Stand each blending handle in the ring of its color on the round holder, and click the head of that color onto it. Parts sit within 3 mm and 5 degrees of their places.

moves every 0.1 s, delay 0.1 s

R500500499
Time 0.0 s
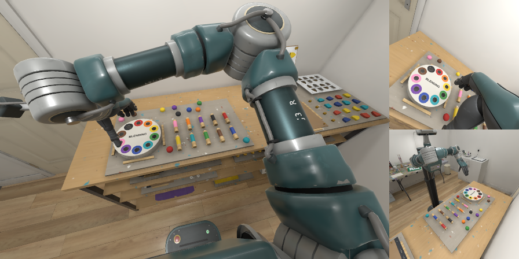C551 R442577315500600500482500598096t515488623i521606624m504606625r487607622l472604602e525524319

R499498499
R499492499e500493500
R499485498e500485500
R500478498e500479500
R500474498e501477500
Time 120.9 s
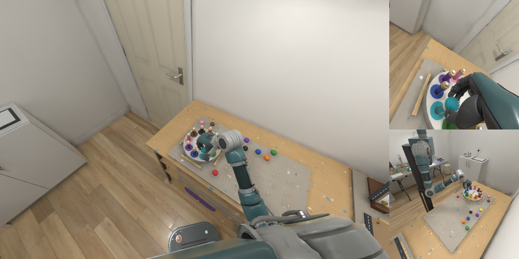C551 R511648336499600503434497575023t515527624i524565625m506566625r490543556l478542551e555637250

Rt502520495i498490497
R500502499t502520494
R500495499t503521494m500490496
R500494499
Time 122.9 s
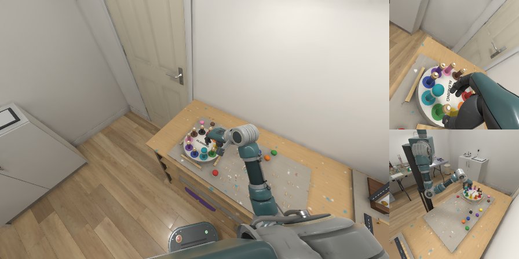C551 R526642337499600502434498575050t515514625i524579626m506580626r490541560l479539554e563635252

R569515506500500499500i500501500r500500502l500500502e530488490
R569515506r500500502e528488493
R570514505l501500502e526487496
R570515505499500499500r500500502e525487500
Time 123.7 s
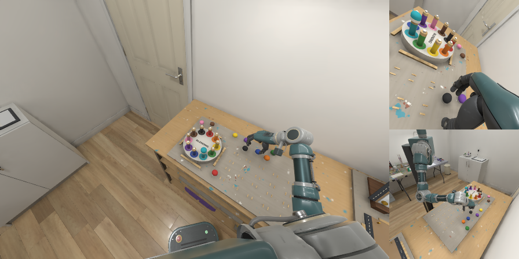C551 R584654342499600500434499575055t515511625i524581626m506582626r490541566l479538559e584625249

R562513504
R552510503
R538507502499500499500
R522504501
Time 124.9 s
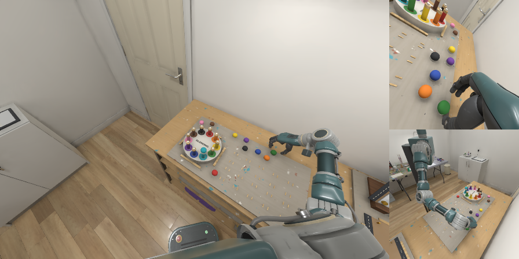C551 R615663345500600500434500575044t515517625i524576626m506576626r490541566l478539559e593616259

R499519499t500508500i500494500
R499511499501501500500t500504500i500496500
R499504499t500503499i499496499m500497499
R499502498500500500500t501514496i499492498m500492497r500500497l501501498
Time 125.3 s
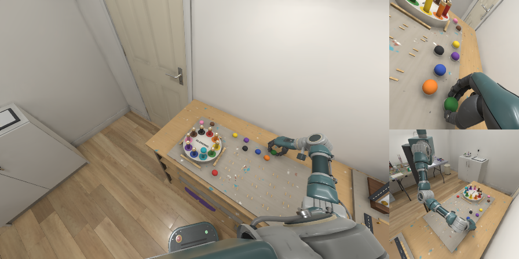C551 R615671345500600500435500576025t515525625i524566626m506566626r490541566l478539559e592617259

Rt502522492i498488496m500489495
Rt502520494i499490497m500491496r500500497l501501497
R497494498m500490496r500500497
R493484497t501520494i498490497r500500497l500500498
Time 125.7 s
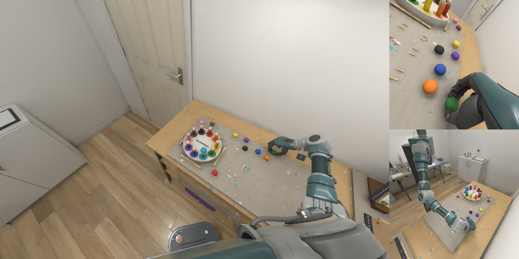C551 R615671346500600500434500576023t516527624i524564625m506565625r490541563l479540557e592617260

R481476497r500500497l500500498
R463475497t501519495r500500497l500500498
R447478496e485515485
R438480495t501518495m500491497r500501497l500501498
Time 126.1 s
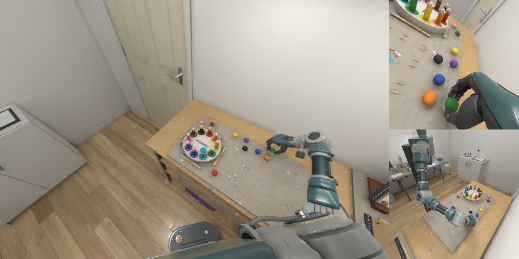C551 R607663345500600500435500576023t516527624i524564625m506565625r490541560l479540554e591619255

R435481496i499491497l500501498
R435481496t500516496i499492498m500492498
R435481495r499501498l500501499
R435481495t500515496i498493498l500501499e480512499
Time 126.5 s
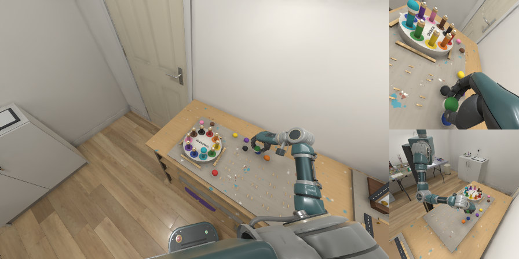C551 R582656344501600500434500576023t516526624i524564625m506565625r490542557l478541552e584625250

R434481496t501513497m499493497r500501499e478512503
R434481496t501511497i499494498e478511506
R435482496t500510498i499495499m500494498e478510509
R436481496m500495498e476509512
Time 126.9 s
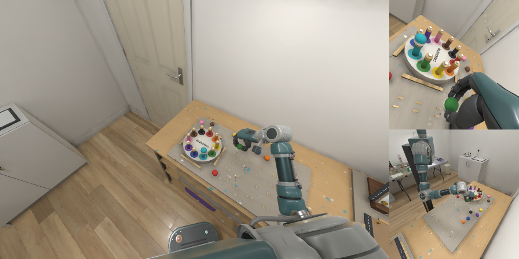C551 R555648342500600500434500576023t515526624i524564625m506565625r490542556l478542551e575630250

R438482496t501513497i499494499m500494498e475508514
R443485495e476507514
R456494496t500511497i499495498
R474506497m500495498
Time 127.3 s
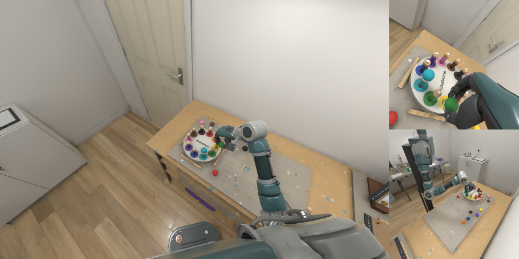C551 R531642341500600500434500575023t515526624i524564626m506565626r490543556l478542551e565633256

R489511498t500509498i499496499
R496507498t500512497i499495499
R499502499t501516496i499492498m500492497
hold
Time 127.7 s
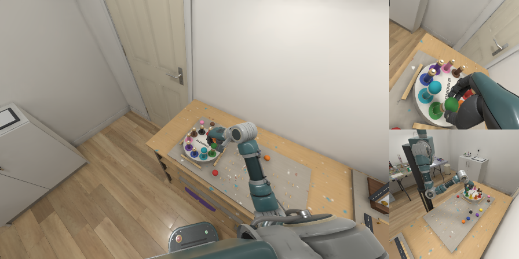C551 R524644340500600499434500575024t515526624i524564626m506565626r490543556l478542551e562635255

Rt501515496i499493498
R499500499501500500500t501514497m500493498
R499502498502500501500t501513497
R499504498i499494498
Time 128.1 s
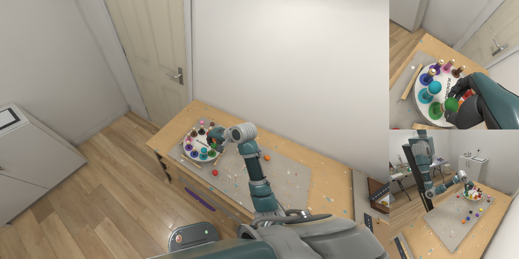C551 R524645340499600501434499575023t515526624i524564626m506565626r490543556l478542551e562635254

R499506498t501511497m500494497
R499507499t500510498i499495499m500494498
R499509499m500495498
R499510499t500513497m500494498
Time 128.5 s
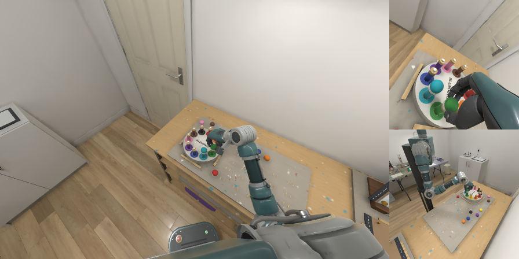C551 R523647340499600501434498575024t515526624i524564626m506565625r490543556l478542551e562635253

R499511498t500512497
R499510498m500495498
R499509498
R499505499t501514497i499493498m500493498
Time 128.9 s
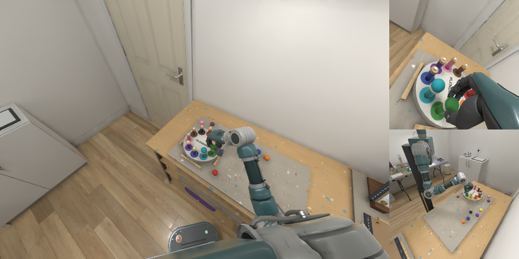C551 R523649341499600502434498575023t515526624i524564626m506565625r490543556l478542551e562635253

R500498499t502519495i499491497m500491497
R500494499t502521494m500490497
Rt502520494i498491497
Rt502518495i498492497
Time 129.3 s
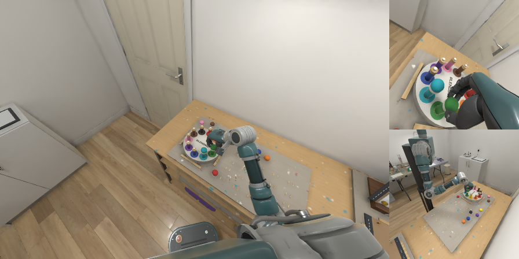C551 R524647340499600501434499575023t515526624i525563625m506565625r490543556l478542551e562635253

Rt502516496i498492498m500492497
Rt502515496i499493498
Rt501514496m500493497
Rt501510498i499495499m500495498
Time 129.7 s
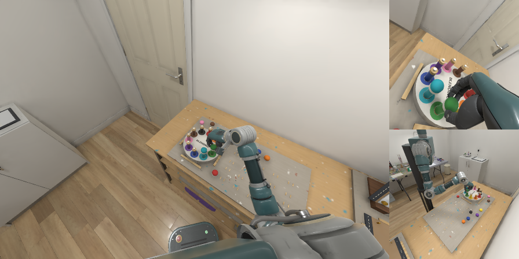C551 R524647340499600501434498575023t516526624i524564626m506565625r490543556l478542551e562635253

R499501499t500504499i499498499m500498499
R499503499t500499500i500501500m500501500
Rt500499500i500501500m500501500
R499499499t500499500i500502500m500502500
R500489500t500498500i500502500m500502500
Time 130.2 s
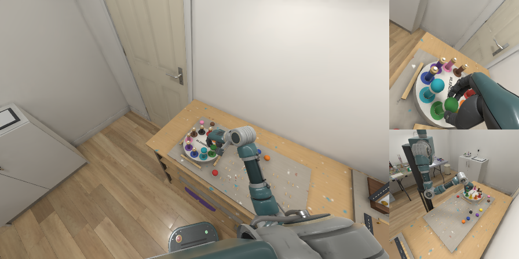C551 R523648340499600501434499575026t516524624i524565626m506566626r490543556l478542551e562635252

R504480503t500495500i500507500m500507500r500499501l500499501
R516480513t500490500i500512500m500511500r500497503e505495520
R528487525t500488500i499514500m500513500r500498506l501498505
R538498534t500493500l501499504
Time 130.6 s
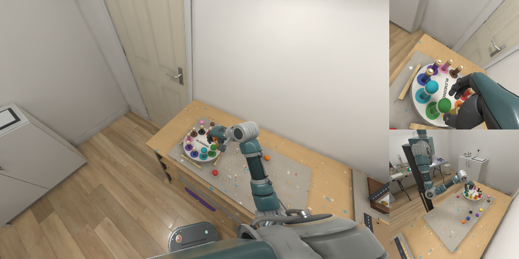C551 R526642343499600501434498575039t516519624i524573626m506573626r490541557l478541552e563634257

R544507539r500500503
R546512540500500499500r500500502l501499503
R545513539r500500502
R545513539r500500502l500499502e510483528
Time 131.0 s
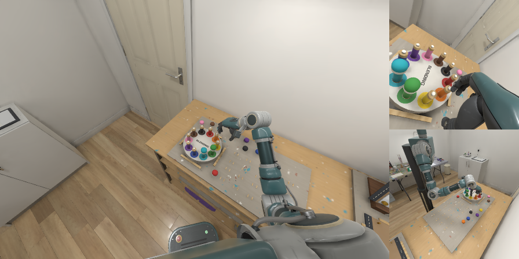C551 R543644358499600501434499575055t515512624i523582626m506582626r490540562l479539556e569629267

R544514538r500500502l500500502e507482529
R535520531500500499500r500500502
R526527522
R513528511
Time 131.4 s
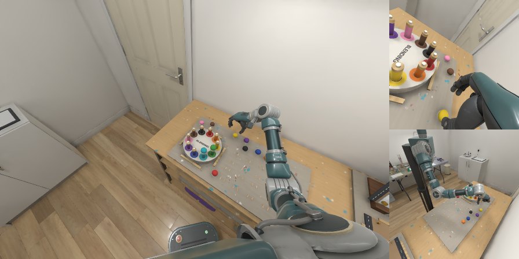C551 R561651373499600500434500575055t515512624i523582626m506582626r490540565l479539559e573622278

R504522504
R499512499
R499504498
hold
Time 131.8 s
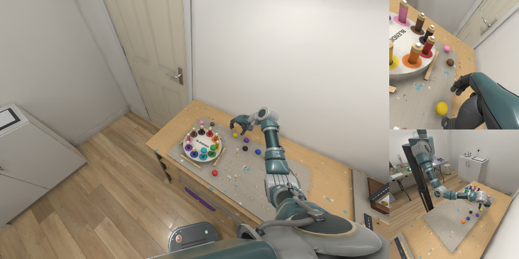C551 R565660377500600500434500575055t515512624i523582626m506582626r490540566l479539559e572621280

hold
R499510499t500506500i500495500m500494500
R499521498t500511500i500489500m500488500
R498526498t500512500i500488500m500487500
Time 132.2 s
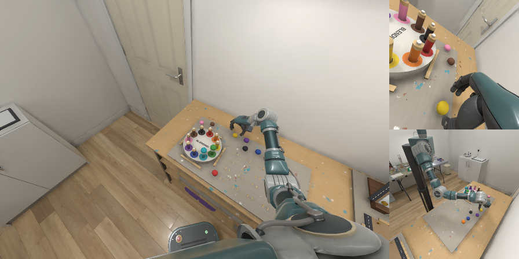C551 R565663377500600500434500575049t515515624i523579626m506579626r490540566l479539559e572621280

R499523498t500511500i500487500m500488500
R499516499t500508500i500493500m500494500
R499508498t499503500i500496500m500496500
R499502499t500504499i500496499m500496499
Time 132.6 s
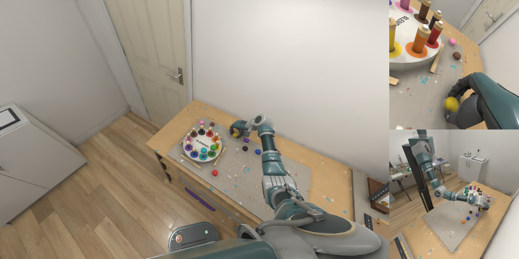C551 R565671377500600500434500575026t516526625i524566626m506566626r490540566l479539559e570622280

Rt501514495i499491497m500491496r500501498l500501498
Rt502523492i498489496m500488495r500500497l501500497
R499499498t502520494i499491497m500490496l501500497
R498490496t502523493i499490497m499489496r500500497l501500497
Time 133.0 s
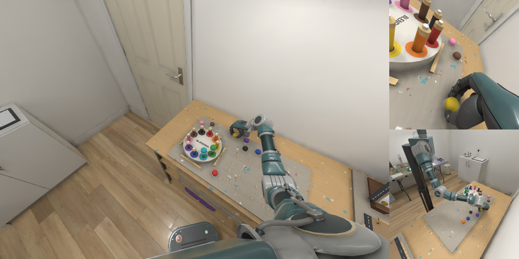C551 R565671377500600500434500575023t515527624i524564625m506565625r490540564l479539557e570622280

R494479494t502524492i498489496r500500497
R483470487500501500500i498490497l500500498
R472467478t502521493r499500497l500500498
R462466470e494513479
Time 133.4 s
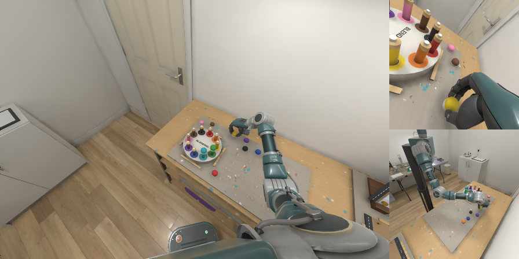C551 R560663373500600500435500576022t515527624i524564625m505565625r491540560l479539554e571623277

R458465467t502519494i499491497m500490496r500501497l500501498e492513481
R456466466t502517495m500491496r500501498e491511483
R457467467i499492498e491509487
R461470470t501516496r500501499l500501499e490507490
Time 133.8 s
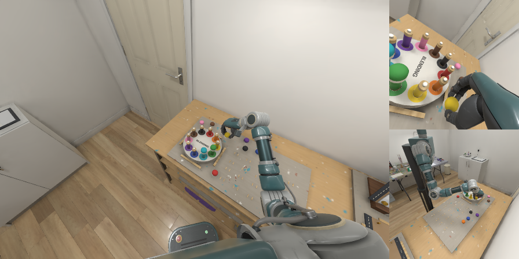C551 R544649361500600501435500576023t516527624i524564625m506565625r490541557l479540552e568629269

R465477474m500492497
R476492481r500501499l500501499
R487506489
R495509496t501515496i498493498r499501499
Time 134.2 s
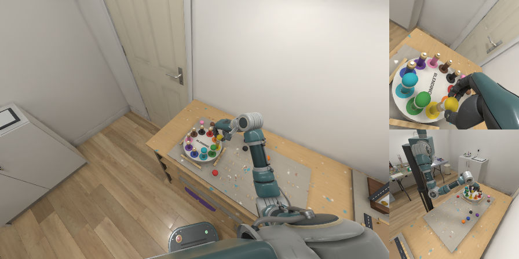C551 R532643351500600500435500576023t516527624i524564625m506565625r490542556l478541551e565631265

Rm500493497
R499500499t501514496
Rt501515496i499493498r500501500
hold
R499501498t501517495i499492498m500492497
R499503498501500501500t501518495
